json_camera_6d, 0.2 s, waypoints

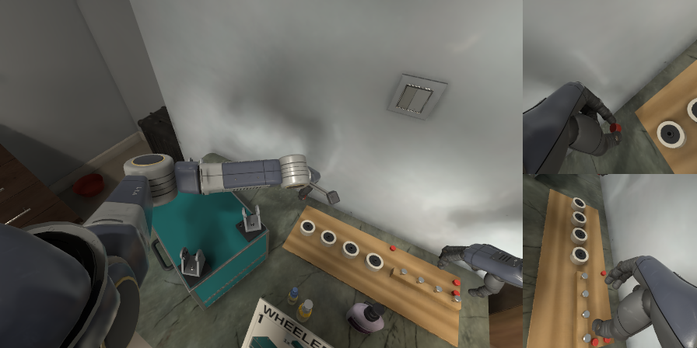R 476 249 555, 1 68 74, -47 -65 60, 57, tips 15 11 125, 23 82 126, 6 83 125, -10 40 66, -21 39 60. L 137 65 735, -8 62 78, -61 59 -53, 4, tips 15 -32 125, 16 -58 126, 6 -44 66, -10 -41 59, -21 -40 54. Base. Camera 740, 0 -68 -74
{"right": {"position": [0.476, 0.249, 0.555], "rotation": [-0.885, 0.349, -0.309, -0.466, -0.649, 0.602], "gripper": 0.057, "thumb": [0.015, 0.011, 0.125], "index": [0.023, 0.082, 0.126], "middle": [0.006, 0.083, 0.125], "ring": [-0.010, 0.040, 0.066], "little": [-0.021, 0.039, 0.060]}, "left": {"position": [0.137, 0.065, 0.735], "rotation": [0.789, 0.515, -0.336, -0.610, 0.587, -0.532], "gripper": 0.004, "thumb": [0.015, -0.032, 0.125], "index": [0.016, -0.058, 0.126], "middle": [0.006, -0.044, 0.066], "ring": [-0.010, -0.041, 0.059], "little": [-0.021, -0.040, 0.054]}, "base": [0.000, 0.000, 0.000]}

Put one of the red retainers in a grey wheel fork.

{"right": {"position": [0.476, 0.249, 0.555], "rotation": [-0.885, 0.350, -0.308, -0.466, -0.648, 0.603], "gripper": 0.057, "thumb": [0.015, 0.010, 0.125], "index": [0.023, 0.083, 0.126], "middle": [0.006, 0.083, 0.125], "ring": [-0.010, 0.040, 0.065], "little": [-0.021, 0.039, 0.060]}, "left": {"position": [0.086, 0.036, 0.720], "rotation": [0.834, 0.468, -0.293, -0.546, 0.620, -0.564], "gripper": 0.000, "thumb": [0.016, -0.040, 0.123], "index": [0.017, -0.050, 0.123], "middle": [0.006, -0.044, 0.066], "ring": [-0.010, -0.041, 0.059], "little": [-0.021, -0.040, 0.053]}, "base": [0.000, 0.000, 0.000]}
